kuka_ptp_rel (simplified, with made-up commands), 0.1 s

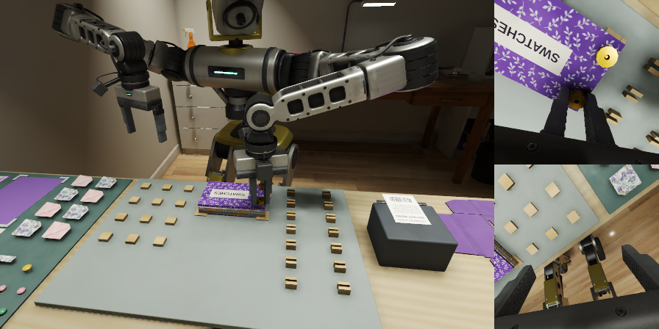R joints 126 40 -110 123 115 -80 84, 337 -125 160, 0 0 -100, -14 -99 0, 110. L joints 113 53 -120 125 -85 73 -78, 354 203 51, 0 0 -100, -56 83 0, 20. Torso joints 327. Base. Camera 849 399 445, -79 -36 -49, -41 91 -2

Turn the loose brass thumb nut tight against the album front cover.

L: PTP_REL {A1 -0.66, A2 0.22, A3 0.77, A4 0.00, A5 -0.25, A6 0.45, A7 -11.23}
L: GRIP(8.9)
